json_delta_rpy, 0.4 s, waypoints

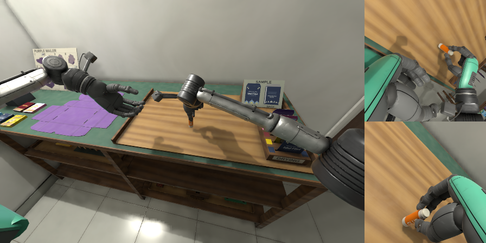R 599 147 850, 8 -2 -100, 97 23 8, 11, tips 14 30 124, 23 58 126, 6 56 126, -10 43 56, -22 42 51. L 486 289 989, 7 -100 -1, -25 -3 97, 40, tips 15 -19 124, 21 -74 125, 4 -74 125, -12 -75 121, -27 -77 109. Base. Head 18 29. Camera 190 28 1206, 69 27 -67, 30 -95 -7

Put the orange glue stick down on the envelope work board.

{"right": {"position": {"x": -0.1, "y": 0.2, "z": -22.3}, "rotation": {"roll": 0.1, "pitch": 0.1, "yaw": -0.1}, "grip": 0.00, "thumb": {"thumb_x": 2.3, "thumb_y": 14.7, "thumb_z": -4.2}, "index": {"index_x": -2.1, "index_y": -11.3, "index_z": -4.2}, "middle": {"middle_x": 0.5, "middle_y": -4.4, "middle_z": -2.1}, "ring": {"ring_x": -0.2, "ring_y": -0.2, "ring_z": -0.1}, "little": {"little_x": 0.7, "little_y": -0.9, "little_z": 0.7}}, "left": {"position": {"x": -0.1, "y": 0.5, "z": 0.6}, "thumb": {"thumb_x": -0.1, "thumb_y": 0.8, "thumb_z": 0.0}, "index": {"index_x": 0.0, "index_y": 0.2, "index_z": 0.0}, "middle": {"middle_x": 0.0, "middle_y": 0.1, "middle_z": 0.0}, "ring": {"ring_x": 0.0, "ring_y": 0.2, "ring_z": 0.0}, "little": {"little_x": 0.1, "little_y": 0.1, "little_z": 0.0}}, "base": {"forward": -0.1, "left": 0.7, "turn_left": 0.0}, "head": {"pan": -0.6, "tilt": 0.1}}
